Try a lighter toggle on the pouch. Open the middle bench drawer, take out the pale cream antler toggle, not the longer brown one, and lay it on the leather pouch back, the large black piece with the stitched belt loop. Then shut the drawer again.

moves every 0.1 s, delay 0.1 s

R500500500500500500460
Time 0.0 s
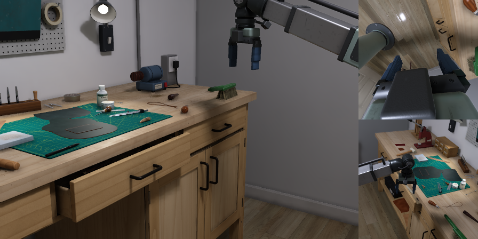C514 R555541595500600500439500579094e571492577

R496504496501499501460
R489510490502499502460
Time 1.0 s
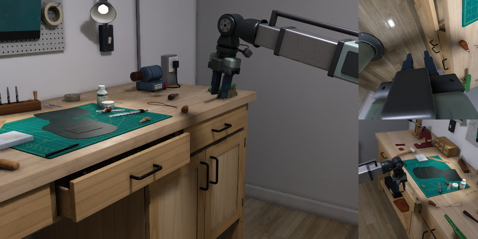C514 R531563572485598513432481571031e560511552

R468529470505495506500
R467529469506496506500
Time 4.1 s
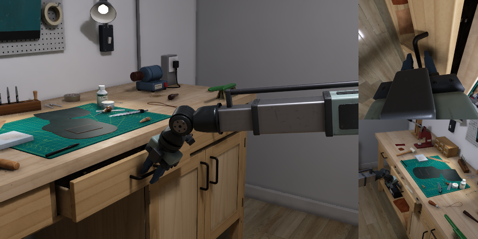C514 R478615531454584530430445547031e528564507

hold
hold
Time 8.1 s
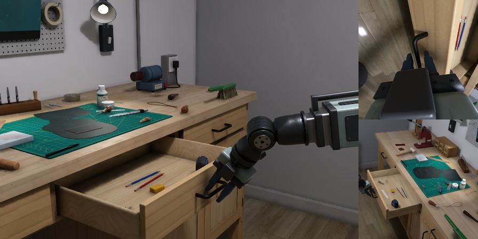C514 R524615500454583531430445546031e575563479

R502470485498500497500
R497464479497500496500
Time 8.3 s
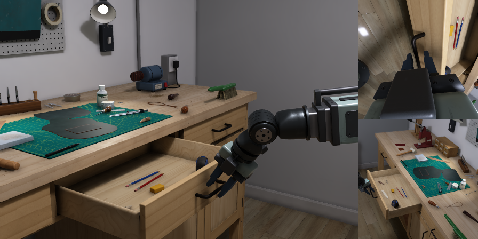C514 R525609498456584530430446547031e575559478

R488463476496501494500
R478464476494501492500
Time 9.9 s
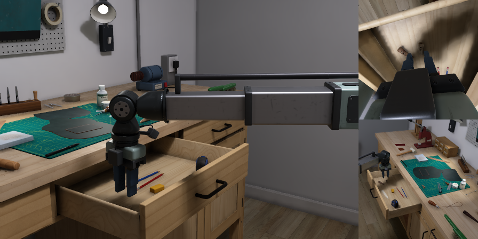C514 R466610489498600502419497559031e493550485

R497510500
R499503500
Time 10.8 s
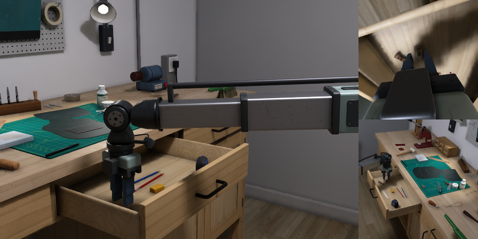C514 R465615489500600500423500563031e490556486

R500506501
R500506500500502500500
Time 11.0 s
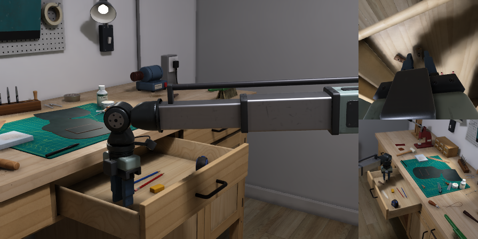C514 R465616489500600500427500568031e490557487

R500505500
R500505500
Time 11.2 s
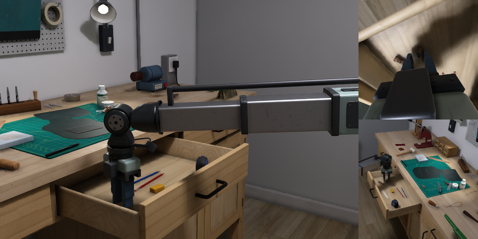C514 R465618489500600500428500570031e490558487

R500505500
R500505500
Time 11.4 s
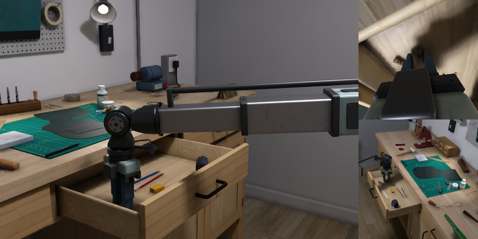C514 R465619489500600500428500570031e489559487

R500505500
R500506500
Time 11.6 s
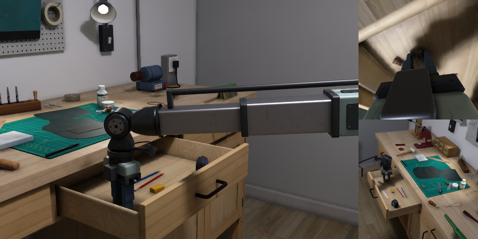C514 R465620489500600500428500570031e489560487

R500505500
R500505500
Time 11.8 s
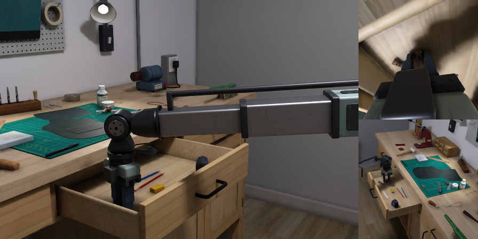C514 R465621489500600500428500570031e489562487

R500506500
R500506500
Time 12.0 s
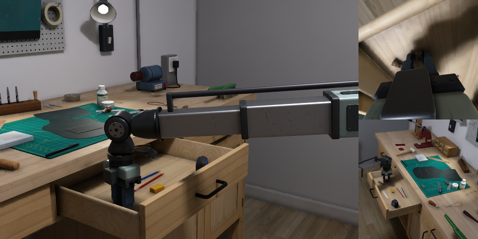C514 R465622489500600500428500570031e490562487

R500500500
hold
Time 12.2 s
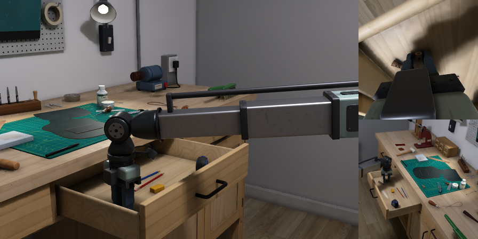C514 R465622489500600500428500570031e489563487

hold
hold
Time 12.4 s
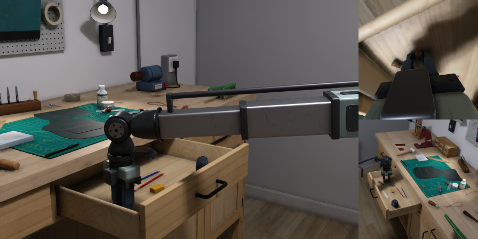C514 R465622489500600500428500570031e489562487

hold
hold
R500500500500500500469
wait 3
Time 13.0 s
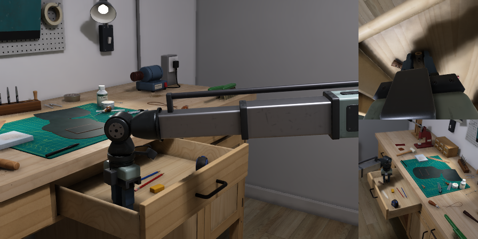C514 R465622489500600500428500570031e489563487

hold
hold
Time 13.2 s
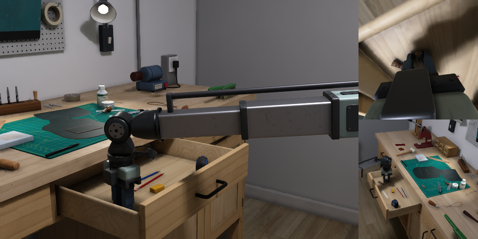C514 R465622489500600500428500570025e489563487

hold
hold
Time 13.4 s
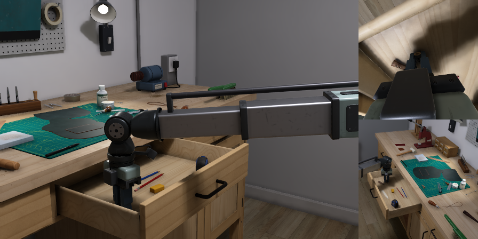C514 R465622489500600500428500570015e489563487

hold
hold
R500489500
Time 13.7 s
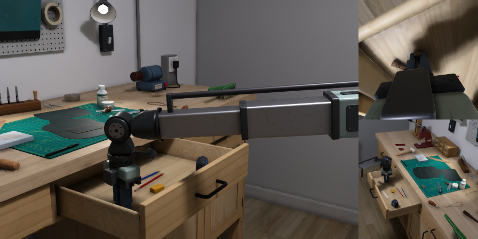C514 R465622489500600500428500570015e489563487

R499477501
R497464505500499500500
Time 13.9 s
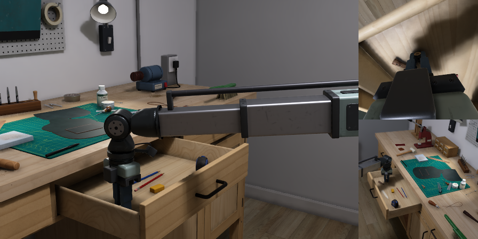C514 R465619489500600500428500570015e489561487

R495455508500498500500
R493450510500498500500
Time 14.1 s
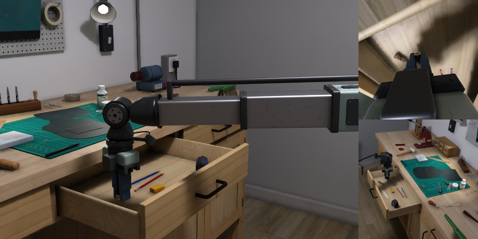C514 R464610491500600500428500569015e489554487

R493450512500498500500
R490452516500498500500
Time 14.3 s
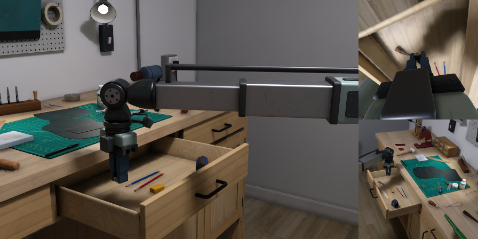C514 R462599493500600500427500568015e488545489

R486456522500498500500
R480464530500497499500
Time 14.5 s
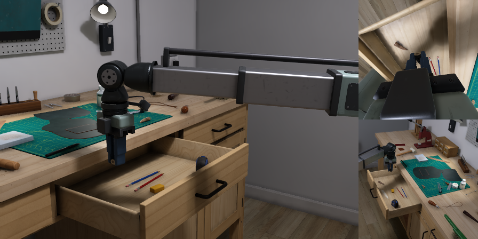C514 R460589497499600500425500567015e486535493

R477472537500497500500
R474481541500498500500
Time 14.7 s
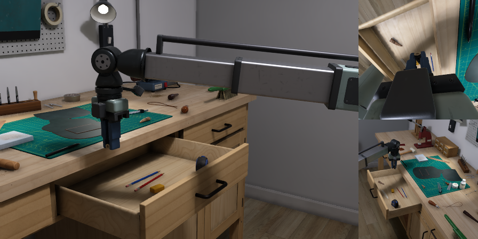C514 R455581504500600500424500565015e481527498

R472487544501498500500
R471493544501498500500
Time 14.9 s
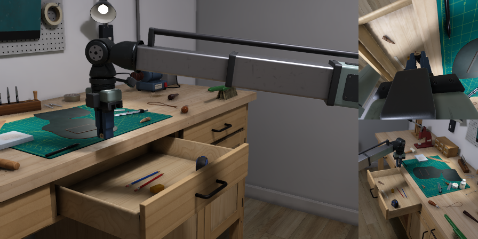C514 R449578513500600500423500564015e475523506

R472496545500498500500
R472499545500498500500
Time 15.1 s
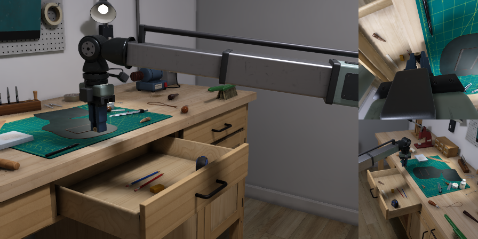C514 R443576523500600500422500563015e469522515

R472500545500498500500
R471501545500498501500
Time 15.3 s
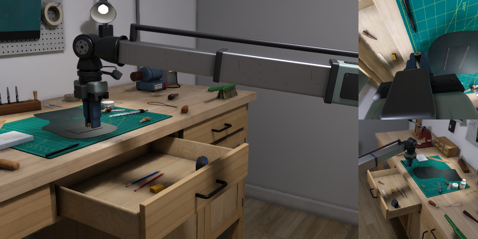C514 R437576533500600500421500561015e462521524

R471500545500498501500
R472500543501498500500
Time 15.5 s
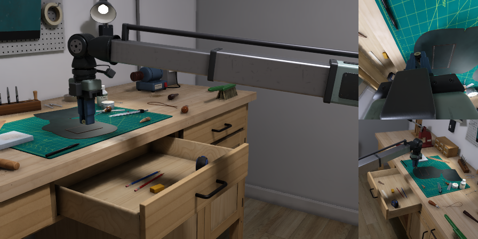C514 R430576543500600499420500560015e456521534

R473502544501498500500
R474505542500498500500
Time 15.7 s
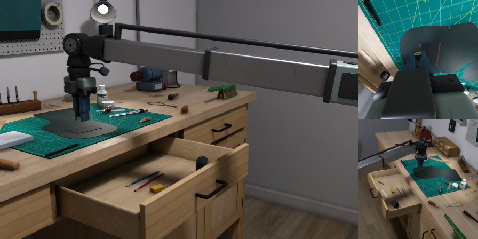C514 R424576553500600500419500559015e449521542

R477507537500498500500
R478511534
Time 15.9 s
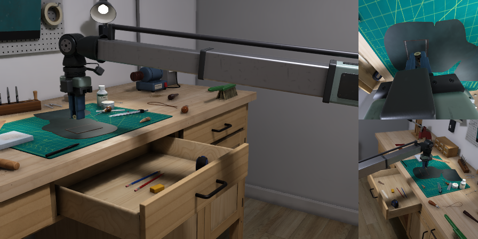C514 R419577562500600500418500558015e443522551

R481513529500498500500
R487514522
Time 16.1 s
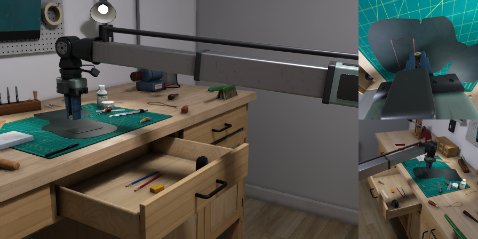C514 R414580569500600500418500557015e438524558

R491512514
R495508507
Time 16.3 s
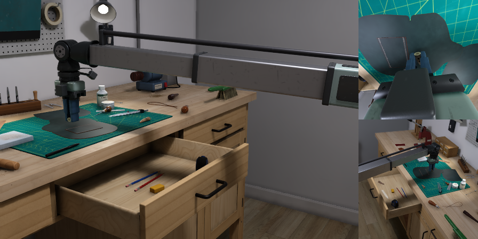C514 R411583573500600500417501556015e435527563

hold
hold
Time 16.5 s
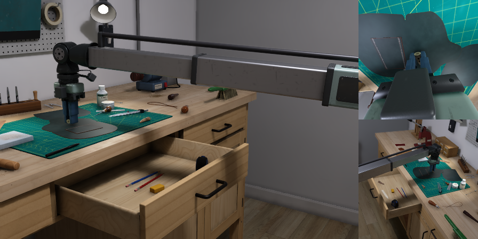C514 R411584574500600500417500556015e434528565

hold
R500502500
R500503500
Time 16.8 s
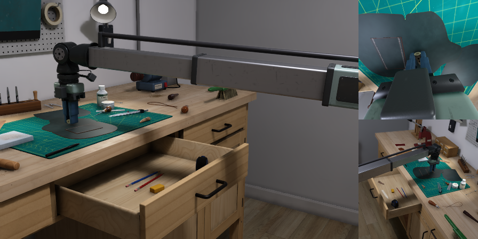C514 R411584574500600500417500556015e434528565

R500504500
R500504500
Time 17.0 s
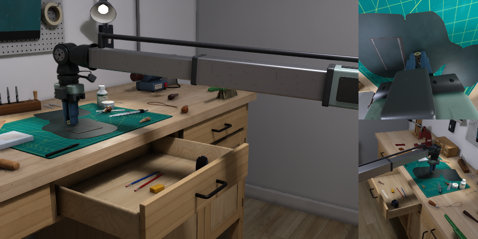C514 R411585574500600500417500556015e434529565

R500505500
R500505500
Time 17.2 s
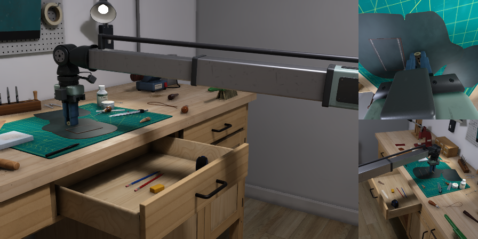C514 R411586574500600500417500556015e434530565

R500500500
hold
hold
